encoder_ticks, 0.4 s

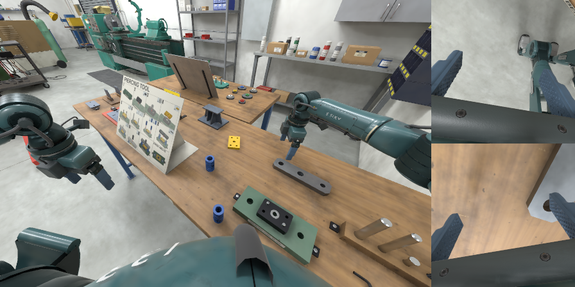R joints 85 24 -90 55 -93 86 -60, 606 -200 55, 0 0 -100, -100 -3 0, 110. L joints 102 101 -94 134 -86 97 -146, 272 388 135, 0 1 -100, 0 -100 -1, 97. Torso joints 418. Base. Head 10 42. Camera 112 13 473, 74 13 -66, 18 -98 0
3011,2322,1028,2677,990,3024,1361,110,3212,3192,973,3573,1065,3155,385,97,418,0,0,2048,2165,2522

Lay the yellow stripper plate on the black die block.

3011,2322,1028,2678,990,3024,1362,110,3212,3192,973,3572,1064,3154,383,97,418,7,33,2048,2165,2522
